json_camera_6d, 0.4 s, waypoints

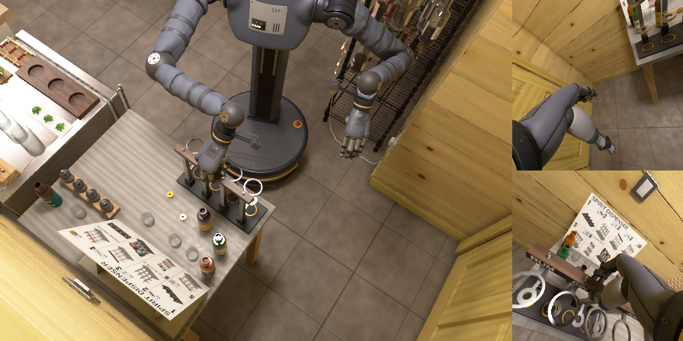R -127 12 1304, -4 43 90, -60 71 -37, 19, tips 15 29 124, 24 62 126, 5 63 125, -10 41 57, -21 38 54. L 310 -105 1448, -4 42 91, 21 -88 42, 96, tips 15 12 123, 21 -106 124, 4 -106 125, -13 -107 122, -28 -104 102. Base. Camera 1463, 4 -42 -91
{"right": {"position": [-0.127, 0.012, 1.304], "rotation": [0.796, 0.559, -0.232, -0.604, 0.707, -0.366], "gripper": 0.019, "thumb": [0.015, 0.029, 0.124], "index": [0.024, 0.062, 0.126], "middle": [0.005, 0.063, 0.125], "ring": [-0.010, 0.041, 0.057], "little": [-0.021, 0.038, 0.054]}, "left": {"position": [0.310, -0.105, 1.448], "rotation": [-0.977, -0.209, 0.048, 0.210, -0.885, 0.416], "gripper": 0.096, "thumb": [0.015, 0.012, 0.123], "index": [0.021, -0.106, 0.124], "middle": [0.004, -0.106, 0.125], "ring": [-0.013, -0.107, 0.122], "little": [-0.028, -0.104, 0.102]}, "base": [0.000, 0.000, 0.000]}

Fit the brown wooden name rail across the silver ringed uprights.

{"right": {"position": [-0.127, 0.012, 1.304], "rotation": [0.796, 0.560, -0.232, -0.604, 0.707, -0.367], "gripper": 0.032, "thumb": [0.015, 0.021, 0.123], "index": [0.024, 0.072, 0.125], "middle": [0.006, 0.072, 0.124], "ring": [-0.010, 0.041, 0.059], "little": [-0.021, 0.038, 0.055]}, "left": {"position": [0.310, -0.105, 1.448], "rotation": [-0.977, -0.209, 0.049, 0.210, -0.884, 0.417], "gripper": 0.096, "thumb": [0.015, 0.012, 0.123], "index": [0.021, -0.106, 0.124], "middle": [0.004, -0.106, 0.125], "ring": [-0.013, -0.107, 0.122], "little": [-0.028, -0.104, 0.102]}, "base": [0.000, 0.000, 0.000]}
